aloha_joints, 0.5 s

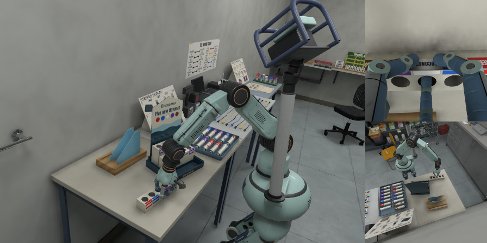R joints -52 38 94 -20 41 17, 351 419 45, 13 -3 -99, 65 75 7, 26, tips 0 -21 147, 18 10 146, -18 11 147. Torso joints 278. Base. Camera -112 1261 853, 40 -82 -41, -87 -48 11
[-0.902, 0.669, 1.638, -0.351, 0.719, 0.302, 0.18, 0.000, -0.021, 0.147, 0.018, 0.010, 0.146, -0.018, 0.011, 0.147, 0.278, 0.000, 0.000, 0.000]

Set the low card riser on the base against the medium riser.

[-0.902, 0.668, 1.639, -0.351, 0.719, 0.302, 0.04, 0.000, -0.021, 0.147, 0.018, 0.010, 0.146, -0.001, 0.001, 0.144, 0.278, 0.000, 0.000, 0.000]
